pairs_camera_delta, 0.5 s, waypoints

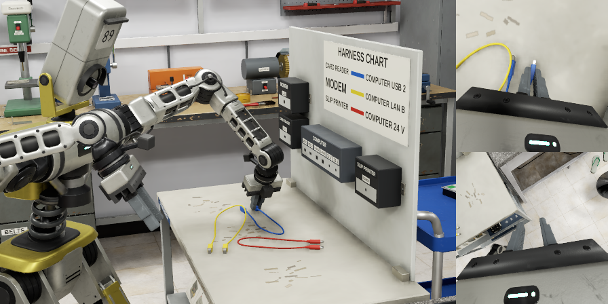R -139 127 1286, 56 81 17, -6 25 -97, 31. L 87 165 2122, -18 73 66, 91 -13 38, 8. Base. Camera 1514, -4 -97 -25

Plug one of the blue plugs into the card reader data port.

R: position x=+0 y=+0 z=+0 | L: position x=+0 y=-38 z=-14 rotation rx=+0.4 ry=+0.0 rz=-0.2 grip=-8 | base forward=+0 left=+0 turn_left=+0.0
